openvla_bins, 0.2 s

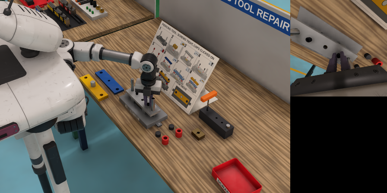R 15 28 1576, 0 76 65, 98 12 -14, 12. Base. Camera 1140, -1 -75 -66

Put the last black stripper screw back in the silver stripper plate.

128 128 128 128 128 128 106 128 128 128
